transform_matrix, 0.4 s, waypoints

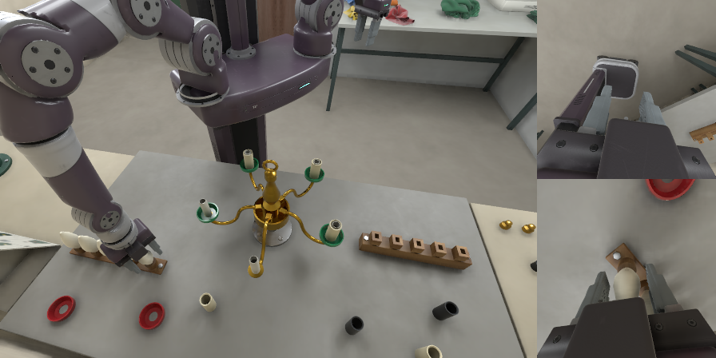R 203 -503 54, -1 1 -100, 22 -98 -1, 54. L 72 411 330, 0 0 -100, 100 -5 0, 42. Base. Camera 612 -390 670, -53 37 -76, 60 80 -3
right matrix: 0.976 0.216 -0.007 0.203 0.216 -0.976 0.013 -0.503 -0.004 -0.014 -1.000 0.054; gripper: 0.054
left matrix: 0.053 0.999 -0.003 0.072 0.999 -0.053 -0.003 0.411 -0.003 -0.002 -1.000 0.330; gripper: 0.042
base: 0.000 0.000 0.000

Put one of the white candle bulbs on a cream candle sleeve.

right matrix: 0.976 0.216 -0.006 0.203 0.216 -0.976 0.011 -0.503 -0.003 -0.012 -1.000 0.054; gripper: 0.015
left matrix: 0.053 0.999 -0.003 0.072 0.999 -0.053 -0.003 0.411 -0.003 -0.003 -1.000 0.330
